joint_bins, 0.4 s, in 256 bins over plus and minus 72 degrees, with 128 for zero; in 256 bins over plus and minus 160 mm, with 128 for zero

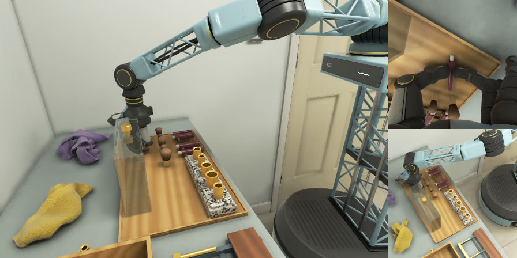R joints -33 83 -58 61 64 63 30, 926 104 13, 5 -7 -100, 65 -76 8, 5, tips 0 -17 158, 30 115 165, 0 11 160, -30 114 166. Torso joints 573. Base. Camera 697 876 417, 2 -92 -40, -100 -1 -4

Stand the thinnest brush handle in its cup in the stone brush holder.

128 126 128 129 127 129 128 0 128 128 128 128 123 131 128 128 128 128 121 131 128 128 128 128
